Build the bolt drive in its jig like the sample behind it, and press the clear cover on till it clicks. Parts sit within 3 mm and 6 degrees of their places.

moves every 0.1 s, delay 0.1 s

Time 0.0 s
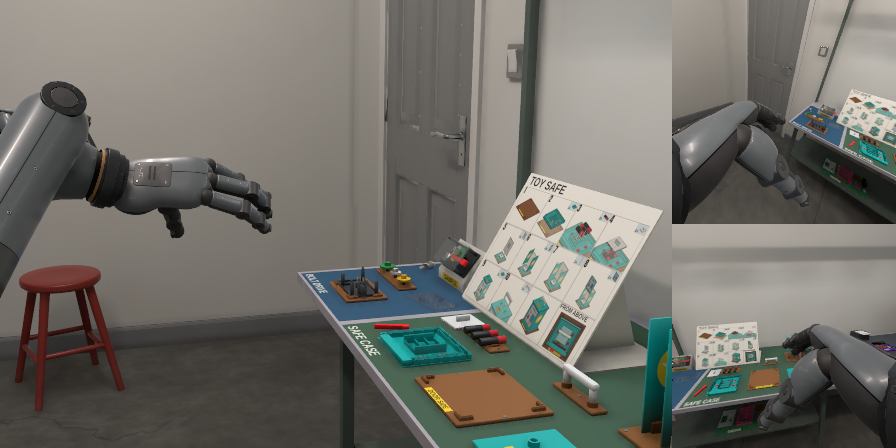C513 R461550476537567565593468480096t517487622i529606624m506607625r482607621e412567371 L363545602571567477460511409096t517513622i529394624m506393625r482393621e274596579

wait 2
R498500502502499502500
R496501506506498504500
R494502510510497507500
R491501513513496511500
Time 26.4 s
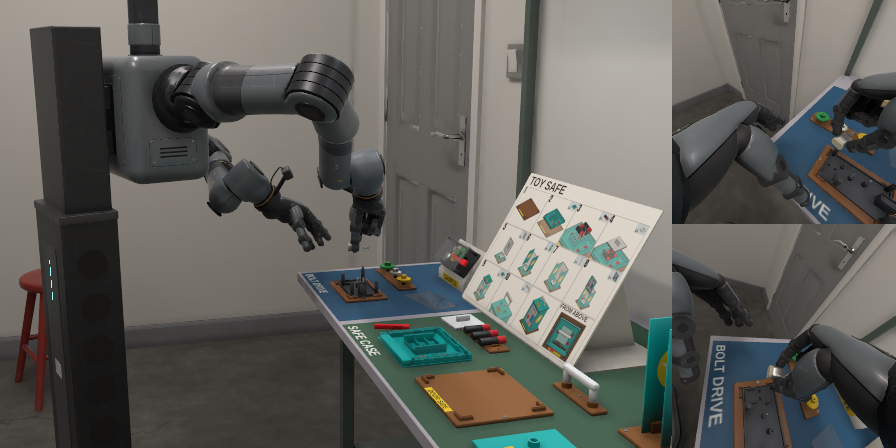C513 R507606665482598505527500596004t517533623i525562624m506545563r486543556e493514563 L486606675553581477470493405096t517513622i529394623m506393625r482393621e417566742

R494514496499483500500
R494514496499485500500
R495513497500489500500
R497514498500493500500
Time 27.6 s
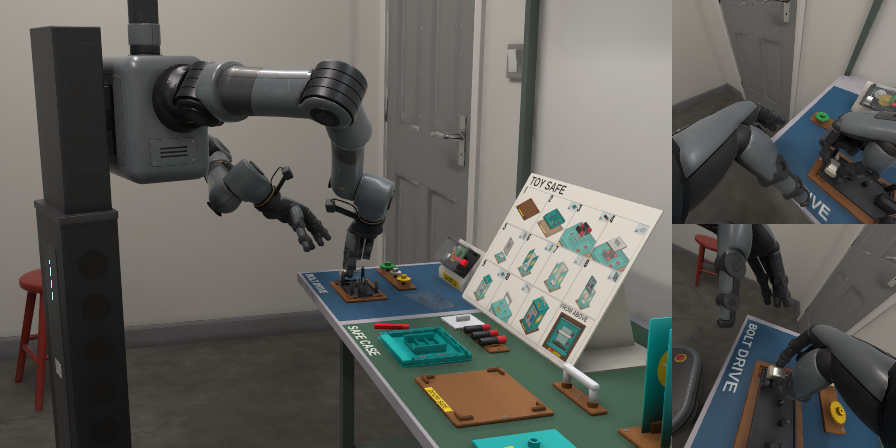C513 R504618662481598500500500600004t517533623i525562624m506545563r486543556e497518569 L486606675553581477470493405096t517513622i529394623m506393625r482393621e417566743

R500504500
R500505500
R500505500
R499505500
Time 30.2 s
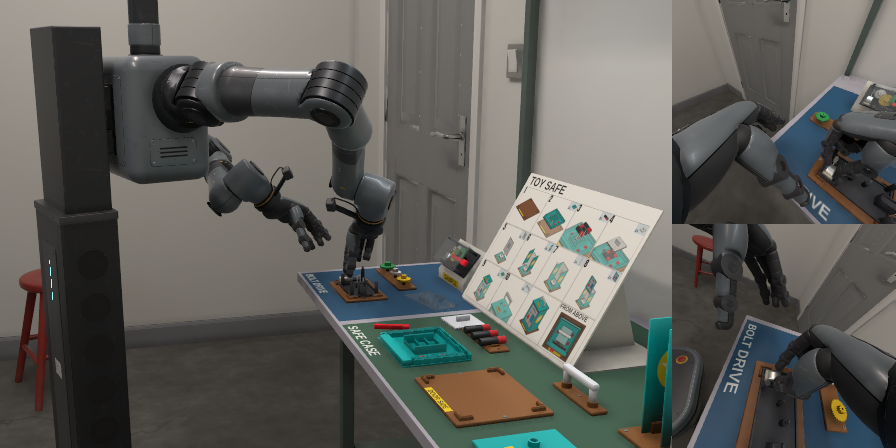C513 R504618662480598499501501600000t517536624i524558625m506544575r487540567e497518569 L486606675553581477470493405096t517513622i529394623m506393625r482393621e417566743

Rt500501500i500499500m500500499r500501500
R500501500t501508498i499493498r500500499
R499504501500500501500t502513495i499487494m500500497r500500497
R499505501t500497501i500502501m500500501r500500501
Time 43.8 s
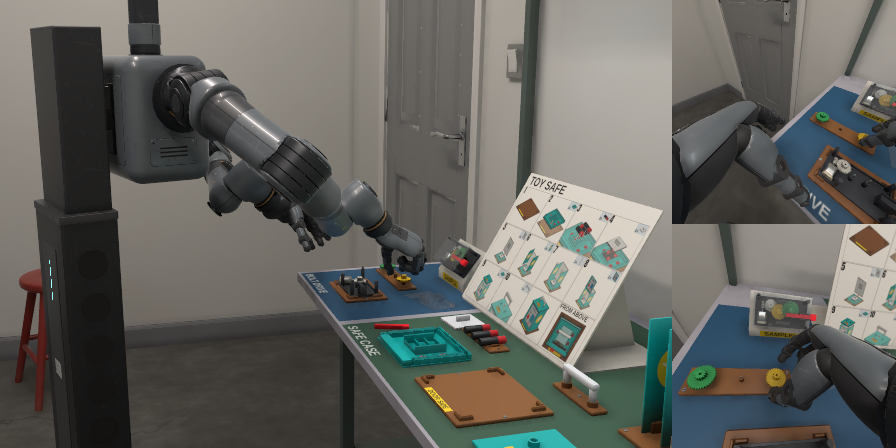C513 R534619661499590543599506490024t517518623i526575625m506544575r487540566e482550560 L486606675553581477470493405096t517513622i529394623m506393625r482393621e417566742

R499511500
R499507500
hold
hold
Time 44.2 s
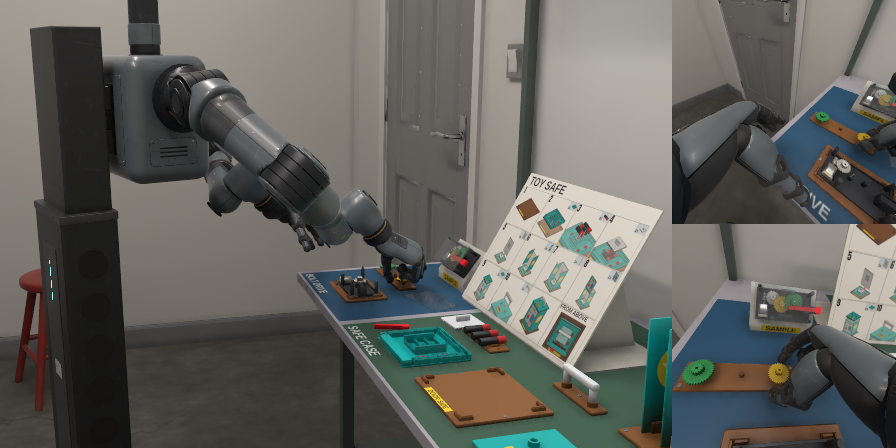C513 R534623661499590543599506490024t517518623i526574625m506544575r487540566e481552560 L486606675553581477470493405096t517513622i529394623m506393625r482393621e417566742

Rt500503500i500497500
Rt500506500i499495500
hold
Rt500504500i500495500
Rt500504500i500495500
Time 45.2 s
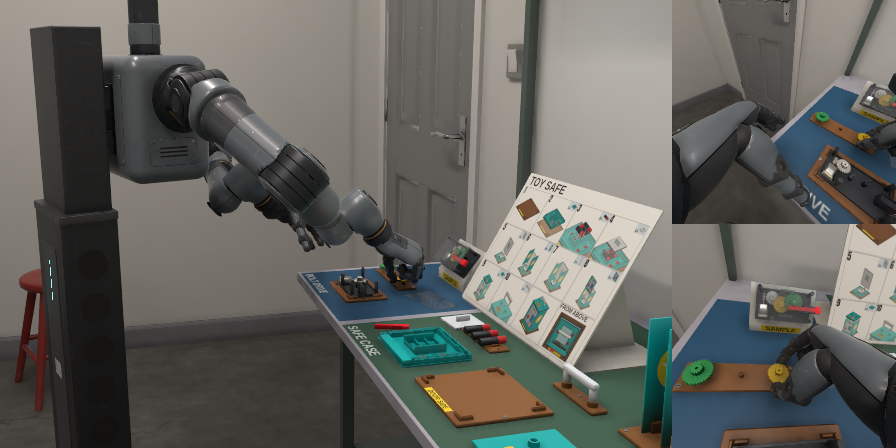C513 R534623661499590543599506490014t517525623i525568625m506544575r487540566e481552560 L486606675553581477470493405096t517513622i529394623m506393625r482393621e417566743

hold
Rt501510498i499489497m500500497r500500497
R500499500m500500497r500500497
R500497500m500500497
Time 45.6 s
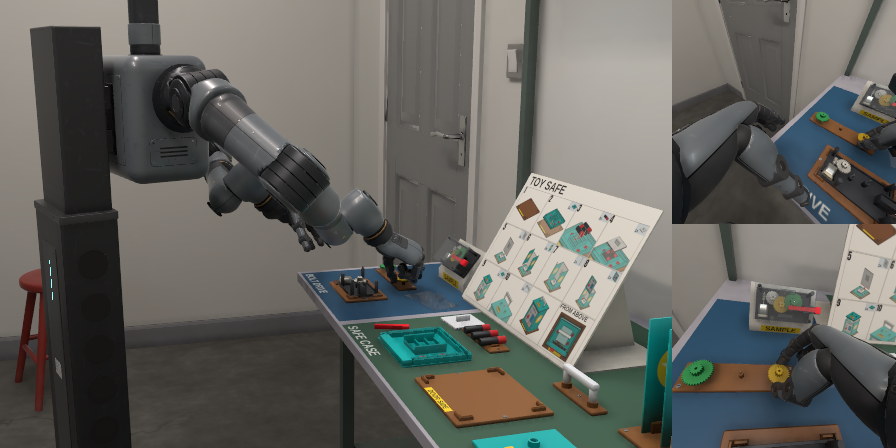C513 R534623661499590543599506490013t516526623i525566625m506544571r487540563e481552560 L486606675553581477470493405096t517513622i529394623m506393625r482393621e417566743

R500494500m500500497r500500497
R500492500
R500490500m500500497r500501497e504491499
R500489501
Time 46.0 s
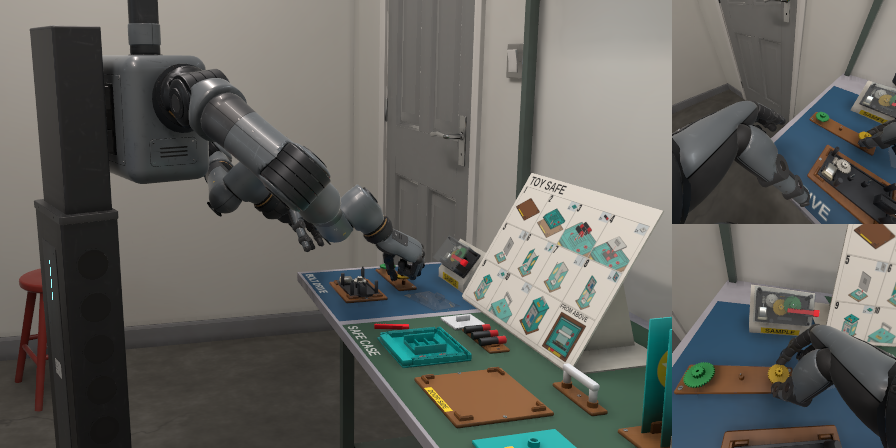C513 R534620661499590543599506490013t516526623i525566625m506544568r487540559e482549560 L486606675553581477470493405096t517513622i529394623m506393625r482393621e417566743

R499489500m500500497r500501498
R499493500t502507498i499493498m500500497r500501499
Rt502504499i500496499m500501499r500501500
Rm500500501r500501501
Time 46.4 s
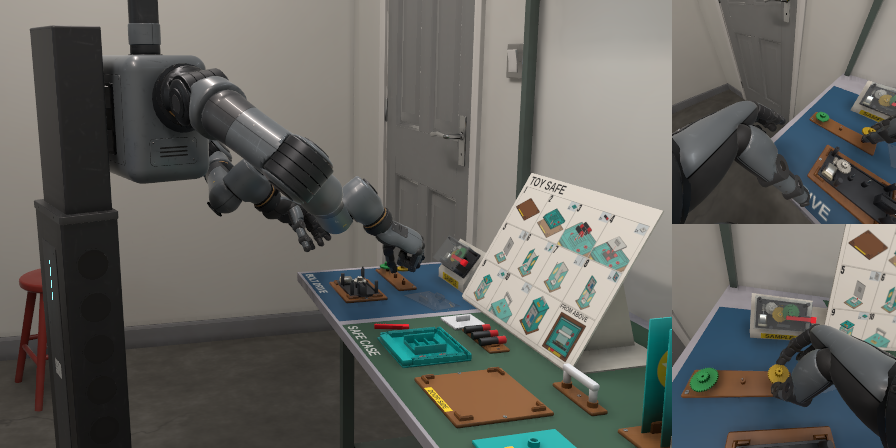C513 R534616661499590543599506490013t516525623i525566625m506544564r487542557e482547559 L486606675553581477470493405096t517513622i529394623m506393625r482393621e417566742

Rm500500502r500500502
R499500500m500500502
R493499498
R486498496500499500500
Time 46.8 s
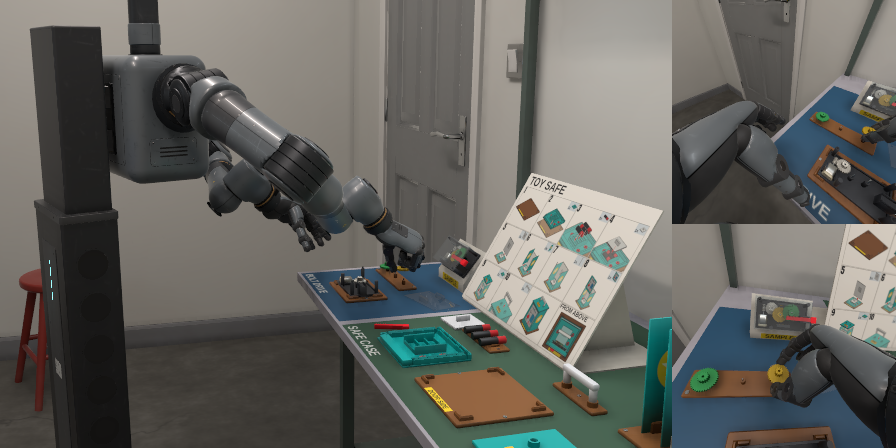C513 R533616661499590543599506490014t517525623i525567625m506544566r487542559e482547559 L486606675553581477470493405096t517513622i529394623m506393625r482393621e417566742

R477496493
R470495491499498501500
R464495490e491486486
R461495489500498501500t500506499i499494499e490484486
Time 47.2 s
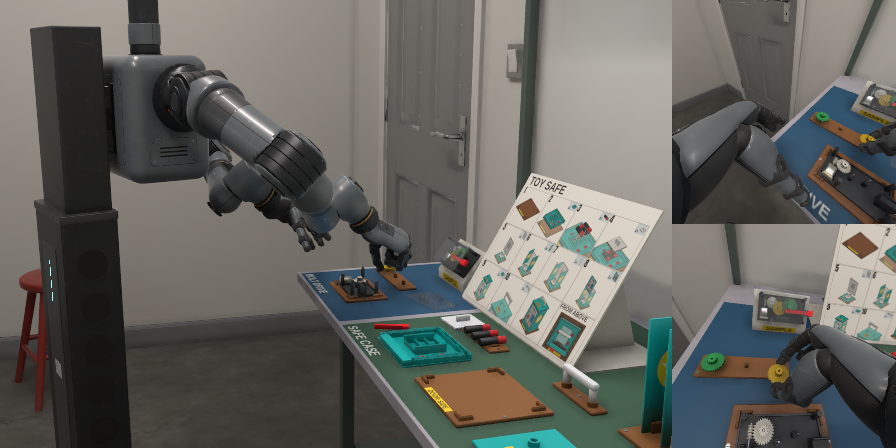C513 R523615658497590543599507492014t517525623i525567625m506545567r487542559e478543554 L486606675553581477470493405096t517513622i529394623m506393625r482393621e417566742

R465497490500498501500e490487488
R472500492e491492491
R483507495500499500500
R493512498t502505500i500495499
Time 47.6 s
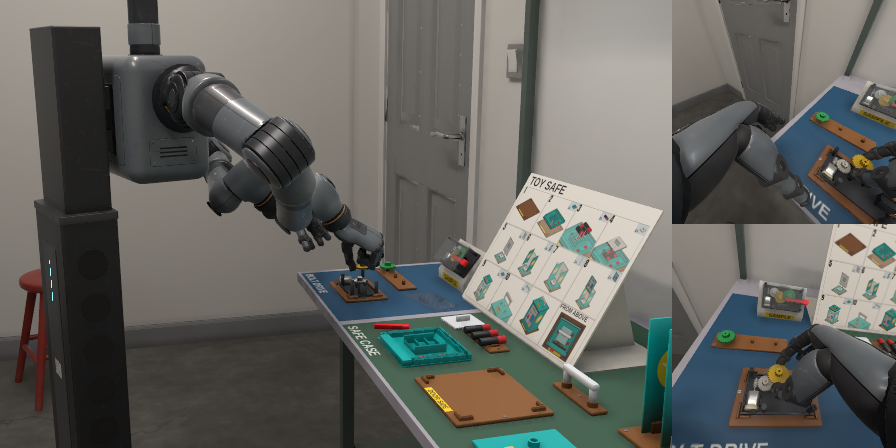C513 R509614653496590543600507493014t516525623i525566625m506545567r487542559e474540550 L486606675553581477470493405096t517513622i529394623m506393625r482393621e417566743

R499510500
Rt502505499
Rt501505499m500499501r500500501
hold
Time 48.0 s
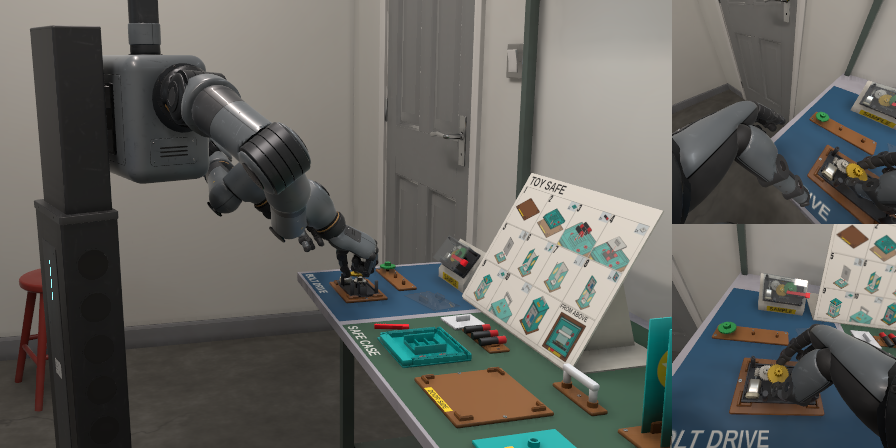C513 R508617653496590543600507494014t517525624i525567625m506545567r487542559e474542550 L486606675553581477470493405096t517513622i529394623m506393625r482393621e417566742

R500500500
R500503500
R500505500500500499500
R500506499
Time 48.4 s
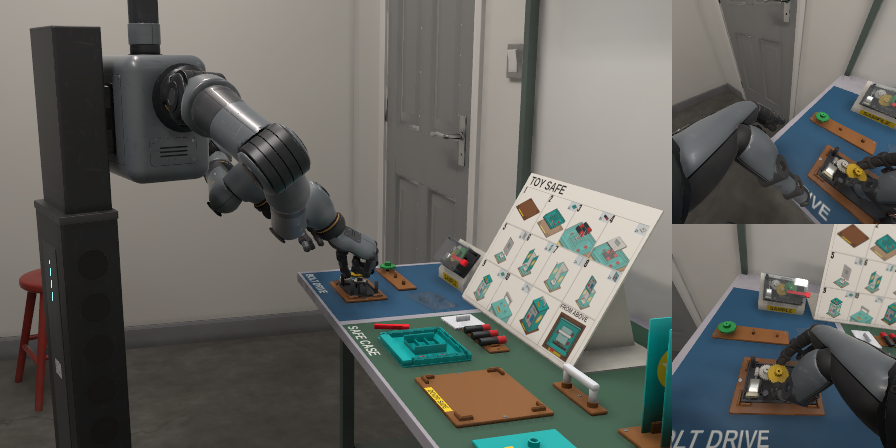C513 R508618653496590543600507494013t517525624i525567625m506544567r487542560e473543550 L486606675553581477470493405096t517513622i529394623m506393625r482393621e417566742

R500506500
R500507500501500500500
R500506500
R500504500
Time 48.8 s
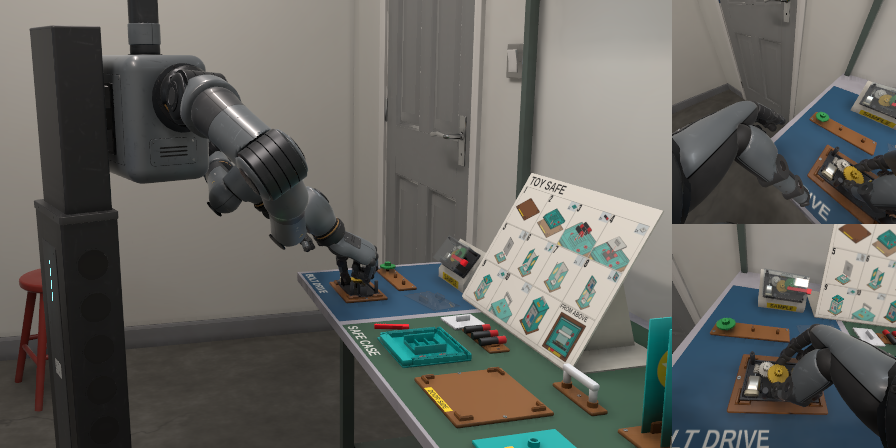C513 R508621653497590543600507494013t517525624i525567625m506544567r487542560e472545550 L486606675553581477470493405096t517513622i529394623m506393625r482393621e417566742

hold
hold
Rt500506498i499494498
Rt500507498i499493498m500501499r500500499
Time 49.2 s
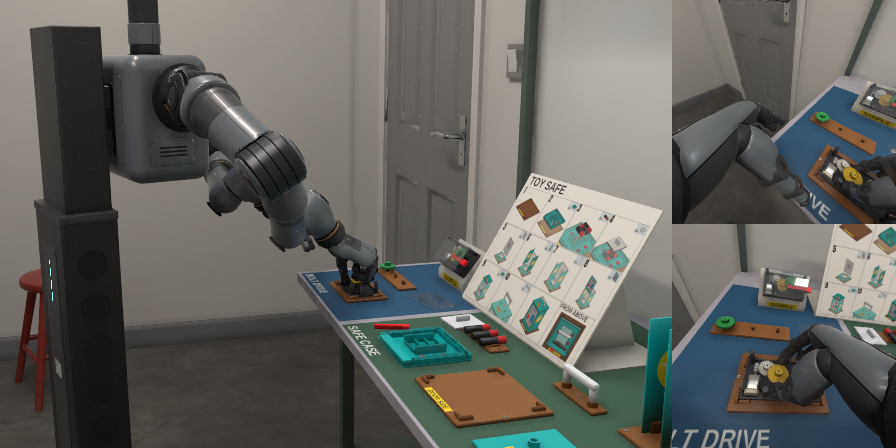C513 R508621653497590543600507494013t517525624i525566625m506544567r487542560e472545550 L486606675553581477470493405096t517513622i529394623m506393625r482393621e417566742

Rm500501498r500500498 Lm500507500r500502500
Rt501507499 Lm500533495r502520501
Rt502507499 Lm500556474r504551488
Li500501500m500552458r505562459
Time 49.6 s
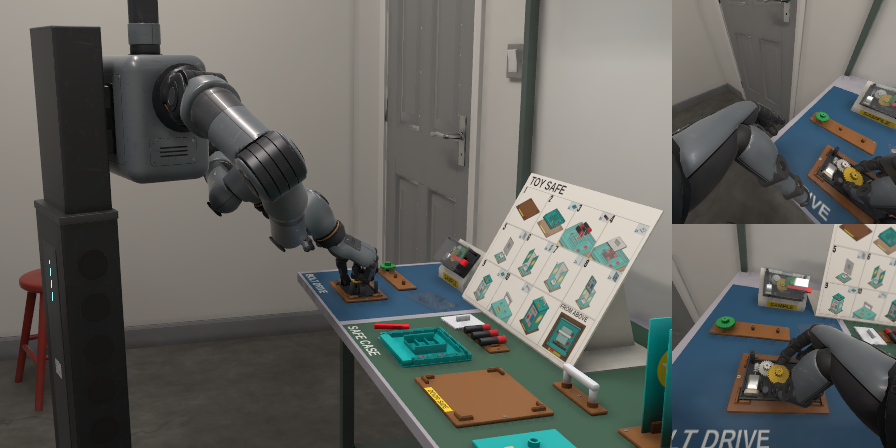C513 R508621653497590543600507494013t516525623i525566625m506545566r487542558e472545550 L486606675553581477470493405086t517513622i529394623m506426619r484416621e417566742

Lm500530460r503545449
hold
Lm500503491
Lm500500494r500500494
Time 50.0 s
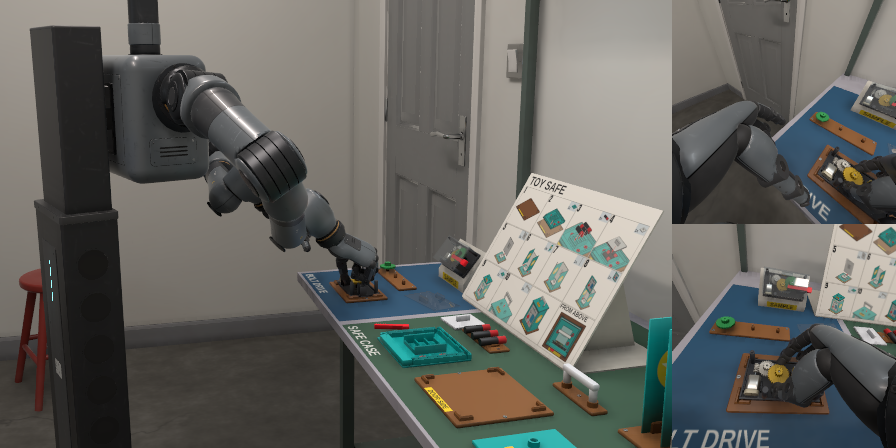C513 R508621653497590544600507494014t516525623i525566625m506545566r487542558e472545550 L486606675553581477470493405071t517513622i529395624m506456579r487461571e417566742

Rt501505499i500495499m500500499 L501500501t500497501i499508502m500500496r500499496
Rt500502500i500498500m500500499 L506501504500502501500t500492502i499513502e495504501
Rt500499500i500501500m500500501 L513502508501505501500t500489502i499515501e490506503
Ri500501500m500500501 L520504512501508501500t500490501i499511500e487506505
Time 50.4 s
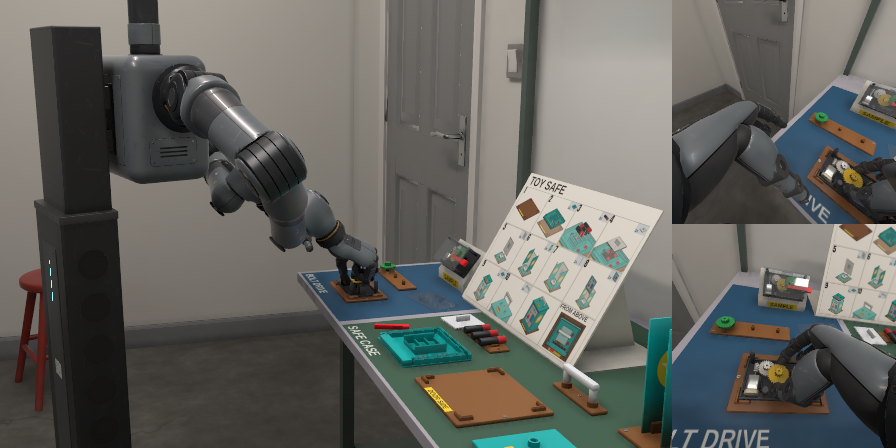C513 R508621653497590544600507494015t516524624i525567625m506545565r487542558e472545550 L488607677552582476467493406058t517506624i528407625m506456575r487460567e415568743

R500499500t500498500i500502500 L526506515501510502500t500489500i499510500e491499509
R500496500 L533508520501513502500t500490500i499511500e499488514
R500492500 L539508523502515502500t500490500i499510500e504481517
R500488500i500501500m500499502r500499503 L541508524502516502500t500490500i500504500e507479515
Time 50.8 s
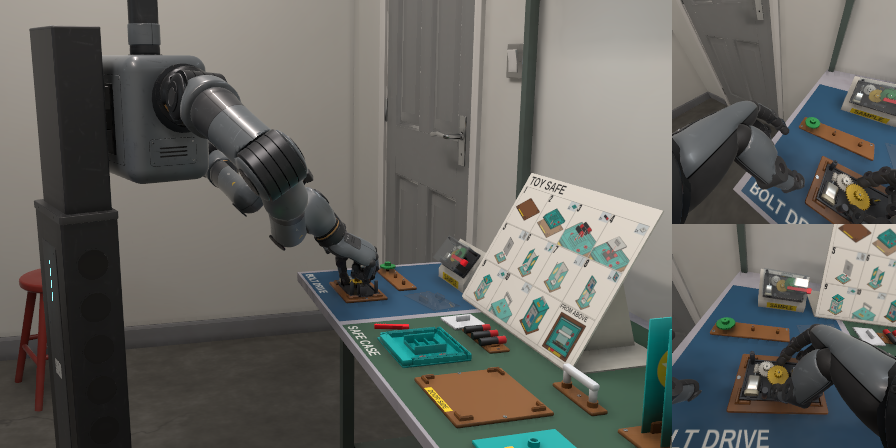C513 R508620653497590544600507494017t516523624i525569625m506545566r487542558e473544550 L502610684544584469451494413039t517493624i527420625m506456575r487460567e414564748

R500484500m500499505r500499505 L540508523501516502500t500491500i500503500e508480511
R499479498t501500500m500500506r500499506 L536507521501514502500t500499500i500505499m500500499r500500499e509482508
R498477494500501500500m500500506r500499505 L531505518501512502500i500502500m500499500
R496482489503506499500m500500504 L523504513501509501500t500498500m500500501
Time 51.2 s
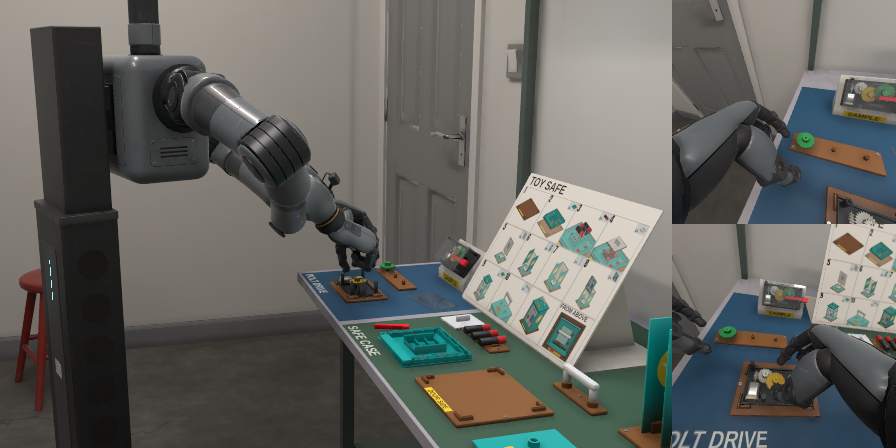C513 R508611652497590544600507493017t517523624i526570625m506544572r487540564e474536548 L517613693534586462434493425031t517488624i526425625m506456574r487460566e417556751

R495490485506511498500m500500503r500500502 L517503509500507501500m500500501
R493496480508514497500 L508502505
R492498476509515497500
R491499474509515497500e474496486
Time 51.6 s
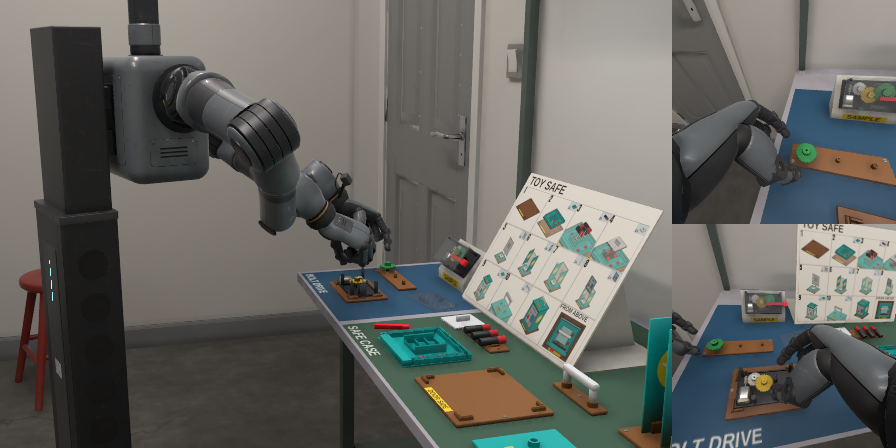C513 R506608644509585552597505475017t517523624i526570625m506544575r487540566e468531544 L522614695530587460429492430029t517485624i526424625m506456575r487460566e419555751

R491499475509515498500e466504485 L500499500
R491499474508516498500e461509486
R492499474508516497500e457510487
R492499475508515497500e452511489
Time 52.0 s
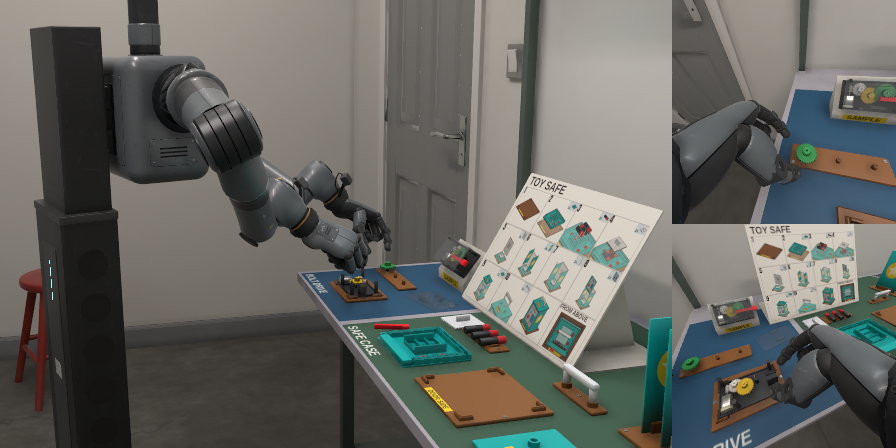C513 R503607633525577559588507454017t517523624i526570625m506544575r487540566e452533538 L522614695531586460430492429028t517485624i526424625m506456575r487460566e419555751

R492500476509515497500e449512492
R493499479508514497500e451512496
R494499482506512497500e455511500
R496500486505509498500e464508502
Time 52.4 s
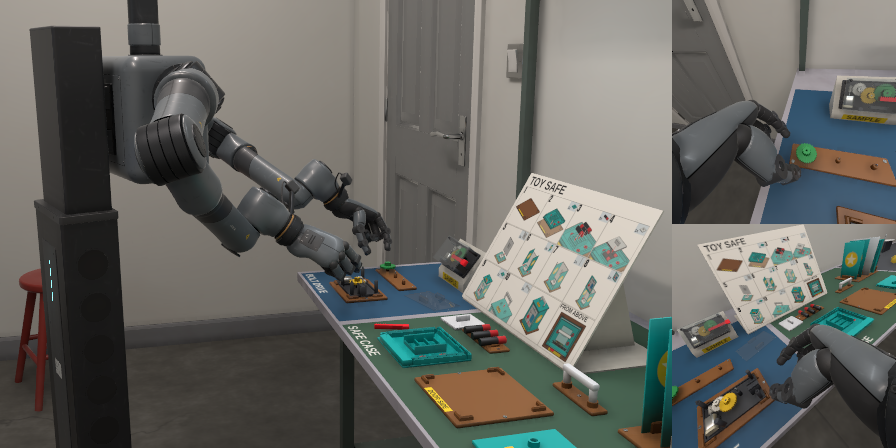C513 R501606624541569560577509437017t517523624i526570625m506544575r487540566e431537536 L522614695531586460430493429028t517485624i526424625m506456575r487460566e419554751

R497500490504506499500e474504502
R498500495e487503503
R499500499500501500500 L500500500
hold
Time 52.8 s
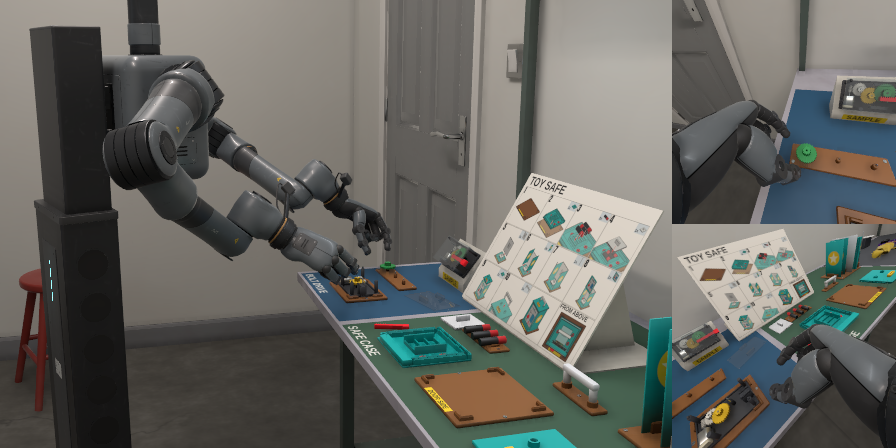C513 R500606621545566560574511433017t517523624i526570625m506544575r487540566e424539536 L522614695531586460430493429028t517485624i526424625m506456575r487460566e419555751

hold
R500500500 L504503495
L509507491
L512510488
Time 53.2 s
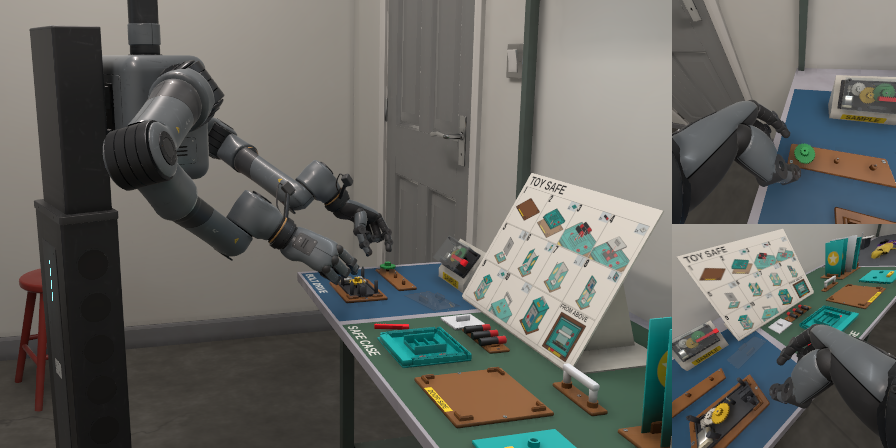C513 R500606621545566560574511433017t517523624i526570625m506544575r487540566e424539536 L524615693531586460430492429028t517485624i526424625m506456575r487460566e421556749

L512511489
L508511492e508503489
L504511496
L501510499
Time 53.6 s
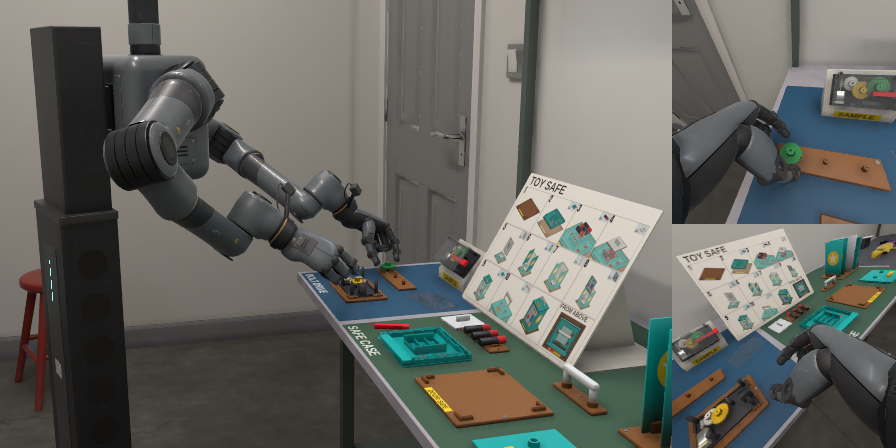C513 R500606621545566560574511433017t517523624i526570625m506544575r487540566e424539536 L527620690531587460430492429028t517485624i526424625m506456575r487460566e424557744

L500510500
L500506500
hold
hold
